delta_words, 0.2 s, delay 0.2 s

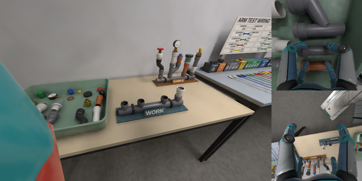R 352 -71 144, 0 100 0, -73 0 68, 126, tips 0 -73 123, 72 0 123, 0 72 123, -72 0 123. L -534 345 253, 0 100 5, 86 3 -50, 67, tips 0 40 123, 40 0 123, 0 -40 123, -41 0 123. Base. Head 43 33. Camera 397, 0 55 84, 100 0 0

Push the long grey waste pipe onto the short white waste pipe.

R right 0t500500500i500500500m500500500r500500500 L left 1 down 26 tipaway 0 open 1t500500500i500500500m500500500r500500500 B500500500
